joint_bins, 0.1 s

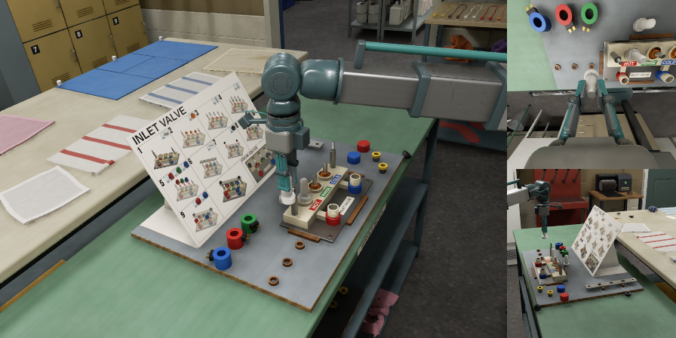R joints -25 98 111 111 0 -98 26, 660 289 192, 0 0 -100, -1 -100 0, 17. Torso joints 632. Camera 288 939 709, 48 -69 -54, -85 -52 -9

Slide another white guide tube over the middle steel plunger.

135 129 126 126 128 127 121 27 128
